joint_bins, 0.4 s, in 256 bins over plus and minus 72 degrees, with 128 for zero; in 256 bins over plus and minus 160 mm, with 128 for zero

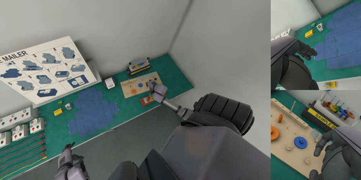R joints -28 16 110 -7 -51 41, 322 -380 907, 0 3 -100, 90 -43 -2, 16, tips 15 25 109, 23 68 110, 5 44 74, -11 40 66, -27 38 59. L joints -20 24 124 14 -65 14, 381 348 1006, 0 0 -100, -100 0 0, 96, tips 15 12 123, 26 -105 124, 5 -106 125, -16 -106 122, -40 -102 103. Torso joints 641. Base. Camera 198 -41 1729, 24 -27 -93, -74 -67 0

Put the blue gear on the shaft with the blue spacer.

156 120 95 122 133 125 41 128 128 128 128 128 128 128 128 128 128 128 128 128 128 128 128 128 128 128 128 128 255 128 128 128 128 128 128 128 128 128 128 128 128 128 128 128 128 128 128 128
